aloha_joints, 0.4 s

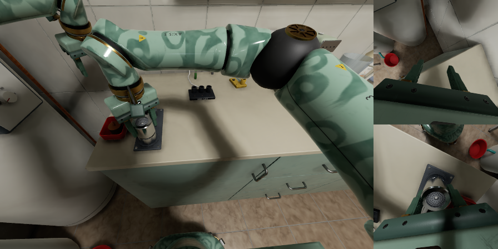R joints 116 -6 -91 80 -113 109 14, 448 106 68, 0 0 -100, -60 80 0, 57. L joints 129 27 -115 59 -118 107 -134, 679 307 147, 21 28 -94, 79 -62 0, 60. Torso joints 228. Base. Head -4 49. Camera 193 -6 358, 66 -5 -75, -7 -100 0
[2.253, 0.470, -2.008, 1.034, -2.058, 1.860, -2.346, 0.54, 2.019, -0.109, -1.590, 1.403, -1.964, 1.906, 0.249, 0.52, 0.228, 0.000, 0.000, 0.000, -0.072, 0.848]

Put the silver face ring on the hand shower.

[2.252, 0.469, -2.008, 1.033, -2.058, 1.860, -2.346, 0.54, 1.952, -0.109, -1.520, 1.403, -2.093, 2.004, 1.048, 0.44, 0.228, 0.000, 0.000, 0.000, -0.072, 0.848]
